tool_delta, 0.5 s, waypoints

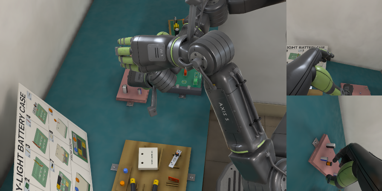R -45 965 1018, 21 74 64, -95 1 31, 22, tips 15 21 124, 15 73 125, 6 44 74, -10 40 66, -22 39 59. L -20 560 726, -6 55 83, 100 -1 8, 96, tips 15 12 123, 21 -106 124, 4 -106 125, -13 -107 122, -28 -104 102. Base. Camera 1022, -4 71 70, 100 5 0

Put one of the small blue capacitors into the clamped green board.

R519515491490501490499t500500500i500501500m500500500r500500500l500501499 L500500500500500500500 B500500500
